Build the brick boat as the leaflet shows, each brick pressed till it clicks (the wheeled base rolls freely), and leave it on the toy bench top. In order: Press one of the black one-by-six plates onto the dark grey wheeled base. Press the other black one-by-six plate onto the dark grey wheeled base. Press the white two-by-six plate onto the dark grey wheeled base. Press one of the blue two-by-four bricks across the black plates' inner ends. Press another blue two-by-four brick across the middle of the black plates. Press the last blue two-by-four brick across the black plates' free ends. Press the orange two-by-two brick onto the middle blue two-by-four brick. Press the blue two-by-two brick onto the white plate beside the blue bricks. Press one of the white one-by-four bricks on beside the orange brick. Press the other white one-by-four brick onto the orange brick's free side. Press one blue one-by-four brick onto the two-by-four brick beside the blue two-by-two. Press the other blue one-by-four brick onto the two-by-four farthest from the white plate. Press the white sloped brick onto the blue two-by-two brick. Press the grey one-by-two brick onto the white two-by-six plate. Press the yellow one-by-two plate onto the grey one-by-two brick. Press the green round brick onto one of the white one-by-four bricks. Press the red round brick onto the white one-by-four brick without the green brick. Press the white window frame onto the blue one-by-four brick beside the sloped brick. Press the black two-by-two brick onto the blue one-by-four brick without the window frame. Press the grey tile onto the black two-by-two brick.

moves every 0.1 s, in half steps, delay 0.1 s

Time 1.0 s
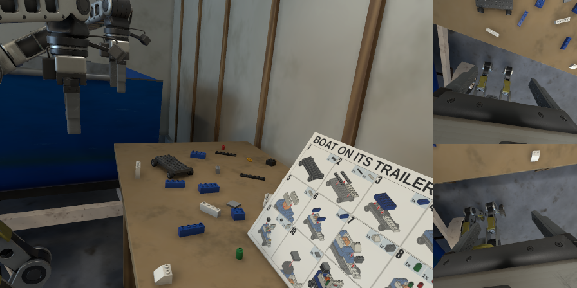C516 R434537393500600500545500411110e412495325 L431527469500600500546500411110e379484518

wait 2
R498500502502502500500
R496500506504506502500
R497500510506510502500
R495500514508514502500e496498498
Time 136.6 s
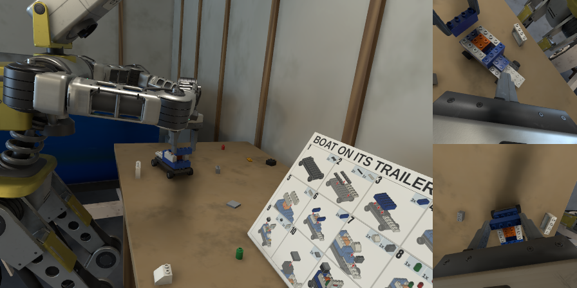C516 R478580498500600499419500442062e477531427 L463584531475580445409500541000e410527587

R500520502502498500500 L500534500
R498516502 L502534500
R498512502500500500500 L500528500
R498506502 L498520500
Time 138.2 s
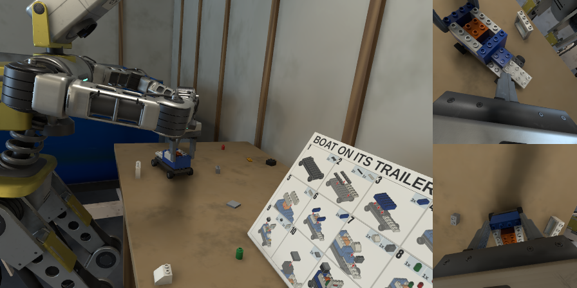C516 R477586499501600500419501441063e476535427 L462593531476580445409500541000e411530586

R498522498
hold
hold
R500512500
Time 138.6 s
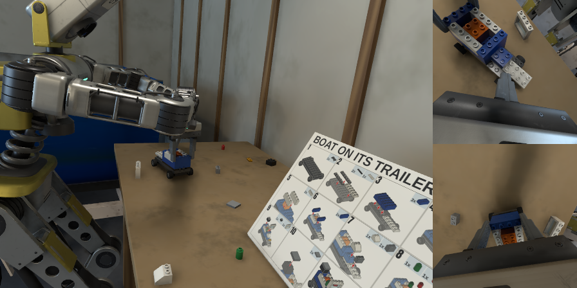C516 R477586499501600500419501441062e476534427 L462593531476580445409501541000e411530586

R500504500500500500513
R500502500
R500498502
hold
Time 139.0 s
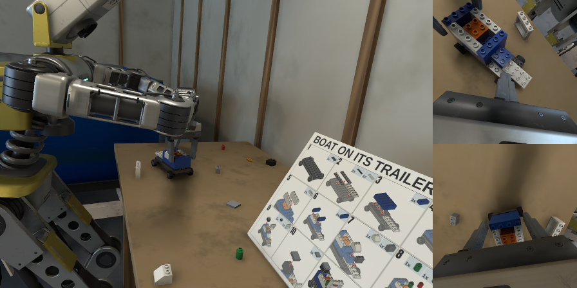C516 R477587499501600500419501441075e476534427 L463593530476580445409501541000e411530586

hold
hold
R502474494 L505486510506500498500
R501450482500496502500 L513466519512500495540
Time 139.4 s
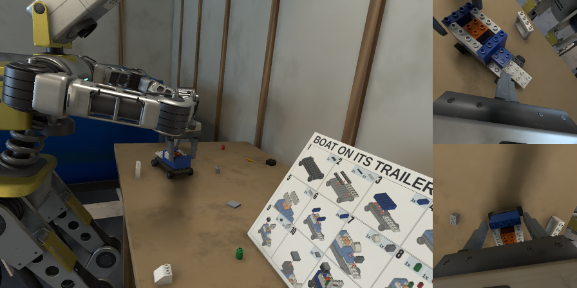C516 R477584499501600500419501441075e476533426 L463592531476581446409500541000e411529586

R505458440502484502500 L524450535520500491540
R506480397502472504479 L533448548527500488540e504460502
R507496377502466504500e507500375 L539446556533500486520
R507502373502466506500 L542446562535500486500
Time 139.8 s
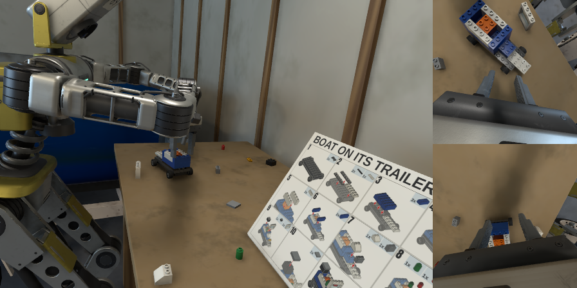C516 R478578479499600502431501428054e479531407 L470580541484591463409500541054e412521587

R507506373502466506500 L544448566537500484500
R507512371502464506500 L546448565537500484500
R507514371502464506500 L541454560533500486500
R507514371502466506500 L533464550527500488500
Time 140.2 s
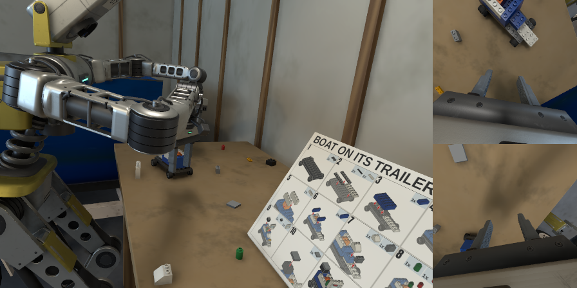C516 R480580455495600504450501414054e474532385 L478570553494599485409500541054e413516586

R507514371500466506500 L522478535520500491500
R507516373500466506500e432486402 L515488521514500493500
R505516374500466506500 L509496512508500498500
R507516371500466506500 L504500506504500500500
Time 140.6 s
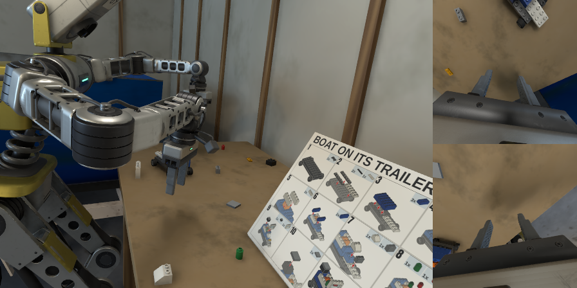C516 R481583423489599503476501403054e456530356 L483565561500600499409500541054e415513584

R507518373498464506500
R507518373498464506500
R507518373498466504500
R507520375498466504500 L500500502
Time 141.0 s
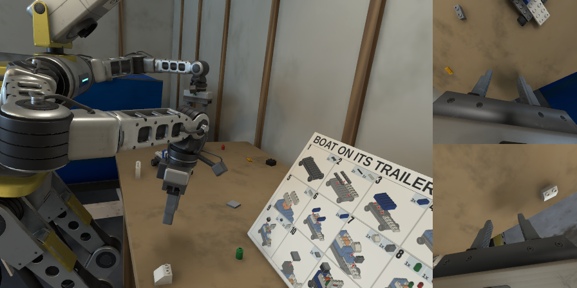C516 R482587395485599500502500400054e440527344 L483566561500600500409500541054e415513584

R508520389498468504500
R507518407498474504500
R504514434498482504500
R502510460498488502500
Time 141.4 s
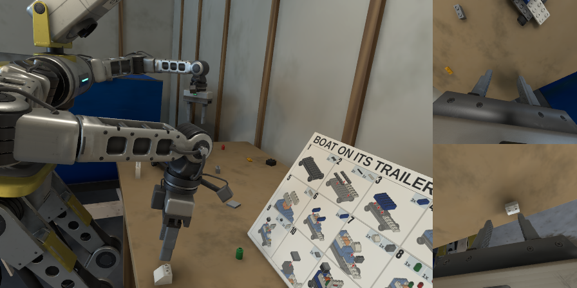C516 R483591374482598496522500402054e432525340 L483565561500600500409500541054e415513584

R501506480
R499504490500498500500
R500502496
hold
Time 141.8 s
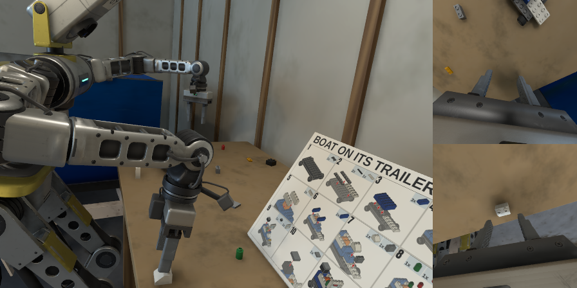C516 R483592371482598495524500403054e431525339 L483566561500600500409500541054e415513584

hold
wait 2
R504516504500494500500
R506532506500490500500
R504536504
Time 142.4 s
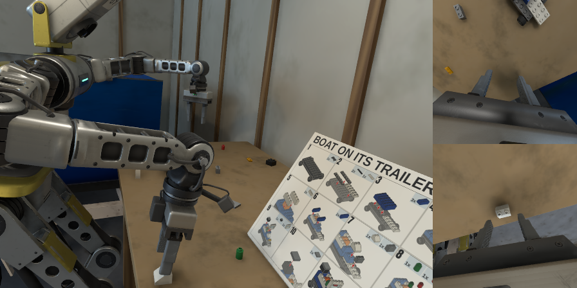C516 R484594372482598495527500404054e432526340 L483566561500600500409500541054e415513584

R502534502
R500526500
R500516500
hold
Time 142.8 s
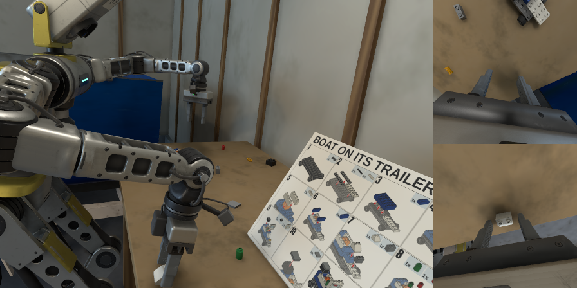C516 R484601372482598495529500404054e433527341 L483566561500600500409500541054e415513584

hold
R500500500500500500460
R500500500500500500460
R500500500500500500460
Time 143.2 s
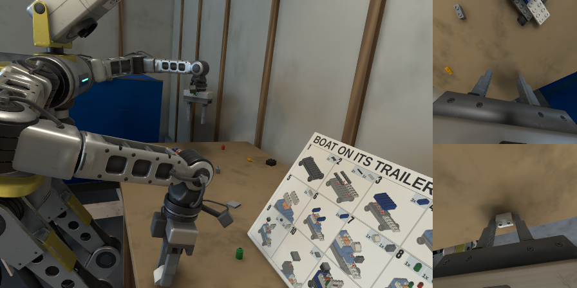C516 R484601372482598494529500404031e434528341 L483566561500600500409500541054e415513584

hold
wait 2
R497482516500504500500
R494464536500508500500
R490458569500516500500
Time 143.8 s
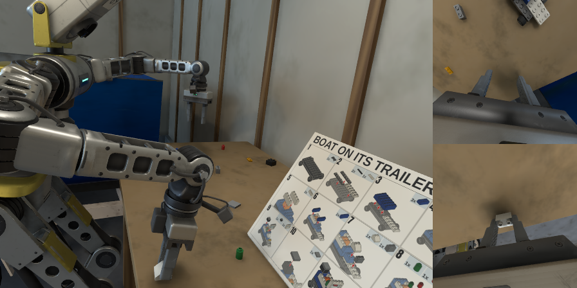C516 R484599375482598495527500404030e434527341 L483566561500600500409500541054e415513584

R486460597500524500500e535498516
R480462611500526500500e545500523
R481464615500528500500e552512531
R481468617500528502500e558512537
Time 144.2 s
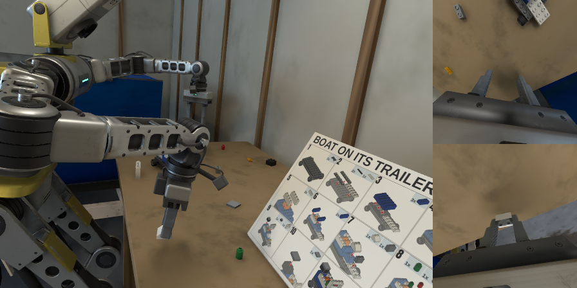C516 R480590396482598497510499400030e440527344 L483566561500600500409500541054e415513584

R481472617502528502500
R481472617502530500500
R479474619502530500500
R481476619500530500500
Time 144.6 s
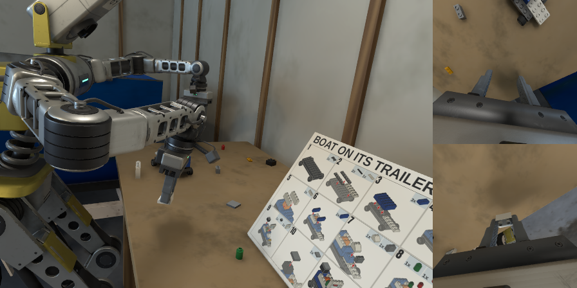C516 R476583425481598502485500401030e458531358 L483565561500600500409500541054e415513584

R481476619500530500500
R481478619502528500500
R481480619502528500500
R481480619502530500500e546492604
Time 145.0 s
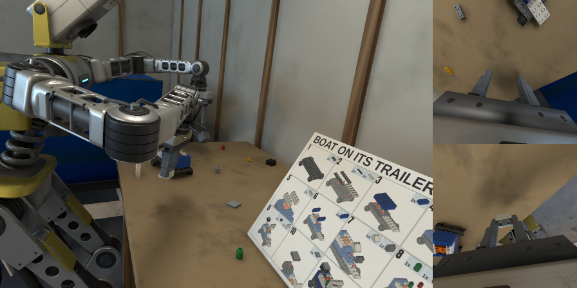C516 R472578449482598506467499406030e469532372 L483566561500600500409500541054e415513584

R481482621500530500500
R481484621500530500500
R481488619502530500500
R483490619502530500500
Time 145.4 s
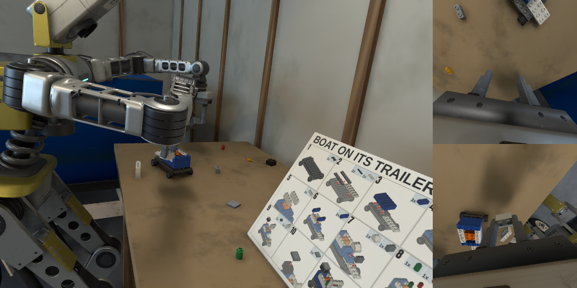C516 R468574476484598509447499415030e478531396 L483566561500600500409500541054e415513584

R481492621502530500500
R481496621502528498500
R483502619502528498500e482490607
R484510607502526500500e476494598
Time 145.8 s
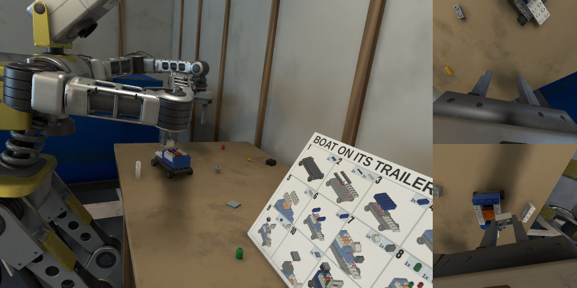C516 R464573502486598513429499429030e478529421 L483566561500600500409500541054e415513584

R487518589500522500500e473500582
R493522560502516500500e479506555
R498524534502508498500
R501520514502504500500
